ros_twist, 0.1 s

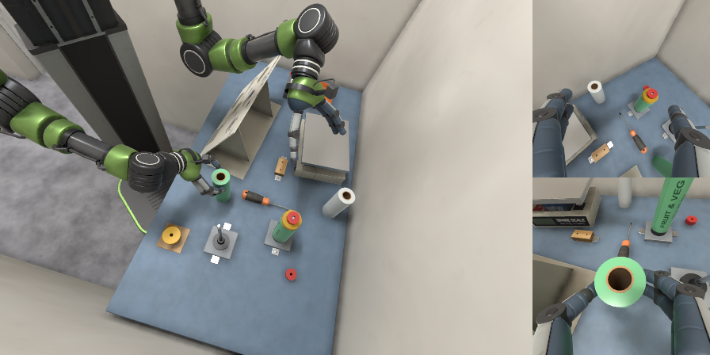R 422 120 126, 45 55 -71, 78 -63 0, 49, tips 0 -33 145, 12 32 146, -12 33 146. L 568 310 361, 70 -2 -71, -3 -100 -1, 126, tips 0 75 145, 12 -74 147, -12 -74 147. Base. Camera 719 -46 815, -28 38 -88, 61 78 13

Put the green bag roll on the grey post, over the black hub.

right_twist: {linear: {x: 0.002, y: -0.001, z: 0.045}, angular: {x: 0.00, y: 0.00, z: 0.00}}
right_gripper: {position: 0.034}
right_thumb: {thumb_x: 0.000, thumb_y: 0.016, thumb_z: -0.004}
right_index: {index_x: 0.000, index_y: -0.013, index_z: -0.001}
right_middle: {middle_x: 0.000, middle_y: -0.013, middle_z: -0.002}
left_twist: {linear: {x: 0.000, y: 0.000, z: 0.000}, angular: {x: 0.00, y: 0.00, z: 0.00}}
left_gripper: {position: 0.126}
left_thumb: {thumb_x: 0.000, thumb_y: 0.000, thumb_z: 0.000}
left_index: {index_x: 0.000, index_y: 0.000, index_z: 0.000}
left_middle: {middle_x: 0.000, middle_y: 0.000, middle_z: 0.000}
cmd_vel: {linear: {x: 0.000, y: 0.000}, angular: {z: 0.00}}
